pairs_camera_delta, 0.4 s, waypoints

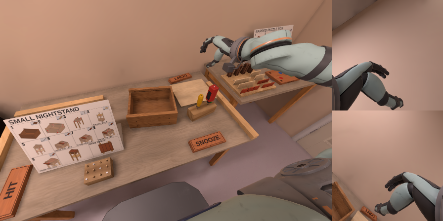R 144 -191 469, -30 18 94, -31 -95 9, 45, tips 13 10 105, 17 68 106, 4 68 106. L -427 -306 190, -5 -9 99, 4 99 9, 64, tips 13 -1 104, 18 -78 105, 3 -78 106. Base. Head -19 47. Camera 1442, 2 -63 -77

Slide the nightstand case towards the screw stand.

R: position x=-111 y=+76 z=+94 rotation rx=-10.7 ry=+1.5 rz=+11.2 grip=-1 thumb thumb_x=+0 thumb_y=+0 thumb_z=+0 index index_x=+1 index_y=-1 index_z=+0 middle middle_x=+0 middle_y=-1 middle_z=+0 | L: position x=-1 y=+0 z=-1 rotation rx=+0.1 ry=+0.0 rz=+0.0 grip=+1 thumb thumb_x=-1 thumb_y=+1 thumb_z=+0 middle middle_x=+0 middle_y=-1 middle_z=+0 | base forward=+0 left=+0 turn_left=+0.0
